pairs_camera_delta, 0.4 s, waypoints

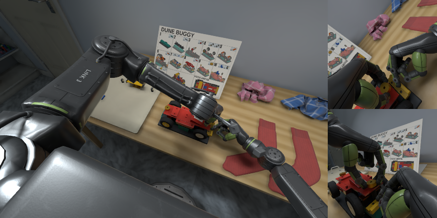R 218 85 627, -80 8 59, 8 -97 24, 0, tips 21 44 80, 18 42 122, 6 43 75, -10 40 66, -22 39 60. L 193 55 606, -2 58 81, -70 58 -43, 16, tips 14 -30 124, 23 -62 125, 6 -61 124, -10 -41 57, -22 -41 52. Base. Head 22 55. Camera 624, 0 -58 -82

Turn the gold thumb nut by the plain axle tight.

R: position x=+2 y=+4 z=+4 rotation rx=-0.8 ry=+0.6 rz=+0.3 thumb thumb_x=+0 thumb_y=-1 thumb_z=-1 index index_x=-2 index_y=-1 index_z=-1 middle middle_x=+0 middle_y=+0 middle_z=+0 ring ring_x=+0 ring_y=+0 ring_z=+0 little little_x=+0 little_y=+0 little_z=+0 | L: position x=+2 y=+1 z=+0 rotation rx=+0.4 ry=+10.8 rz=+14.4 grip=-15 thumb thumb_x=+2 thumb_y=-13 thumb_z=-4 index index_x=-1 index_y=+4 index_z=-1 middle middle_x=+0 middle_y=+3 middle_z=-1 ring ring_x=+0 ring_y=+0 ring_z=-1 little little_x=+0 little_y=+0 little_z=+0 | base forward=+0 left=+0 turn_left=+0.0 | head pan=-0.7 tilt=-0.2
